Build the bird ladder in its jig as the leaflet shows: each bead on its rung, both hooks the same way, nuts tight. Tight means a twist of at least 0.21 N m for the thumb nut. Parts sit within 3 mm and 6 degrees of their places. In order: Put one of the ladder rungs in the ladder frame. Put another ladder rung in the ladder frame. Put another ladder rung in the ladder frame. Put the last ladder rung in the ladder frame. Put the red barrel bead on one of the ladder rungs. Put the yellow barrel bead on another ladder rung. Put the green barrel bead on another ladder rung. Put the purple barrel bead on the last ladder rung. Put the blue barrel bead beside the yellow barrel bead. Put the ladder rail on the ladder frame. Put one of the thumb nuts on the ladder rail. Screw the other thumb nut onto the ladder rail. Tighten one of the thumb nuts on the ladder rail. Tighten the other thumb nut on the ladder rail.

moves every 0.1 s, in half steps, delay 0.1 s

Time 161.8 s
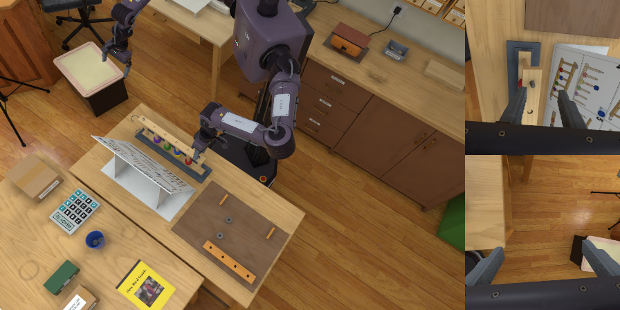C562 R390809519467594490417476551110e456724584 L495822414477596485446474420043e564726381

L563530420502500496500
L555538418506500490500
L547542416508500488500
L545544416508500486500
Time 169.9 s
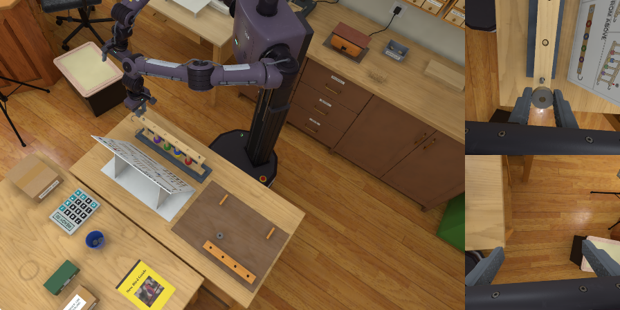C562 R390810520467594490417476551110e456724584 L427820466500600500442500418029e496728445

hold
L508498496
L512498494
hold
hold
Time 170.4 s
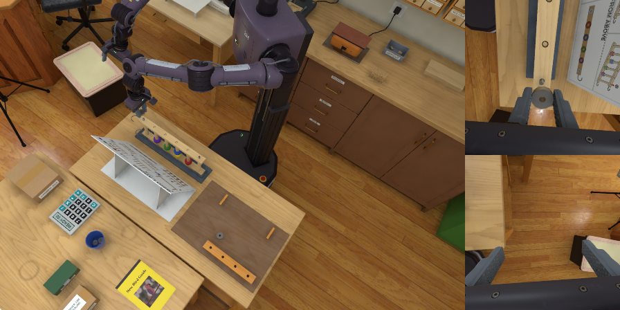C562 R390810520467594490417476551110e456724584 L427820465500600500442500418029e496728444

hold
hold
L506506498
L508514498
L508524498
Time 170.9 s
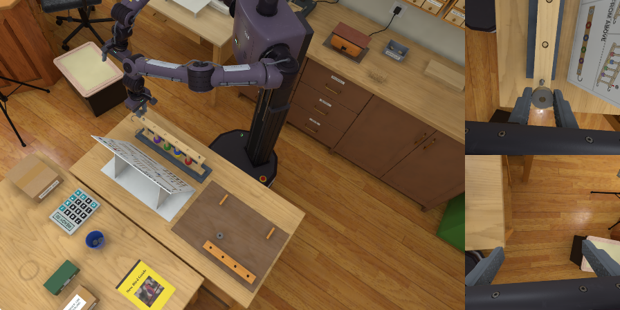C562 R390810520467594490417476551110e456724584 L427821465500600500442500418029e496728444

L508532498
L508526498
L506518498
L506512498
